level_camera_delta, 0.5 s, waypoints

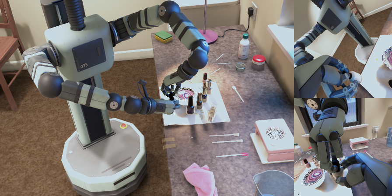R 40 842 976, 34 54 77, 91 1 -41, 21, tips 5 22 104, 22 55 107, 6 55 107, -9 36 47. L 41 804 986, -1 100 -1, 98 1 -22, 3, tips 13 -34 103, 20 -44 104, 5 -56 106, -9 -36 47. Camera 955, -5 64 77, 100 8 0

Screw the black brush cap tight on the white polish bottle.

R489548499494500509485t502522493i497486496m499487494r500500500 L493549499494499509497t498489495i500502499m500514494r500500501
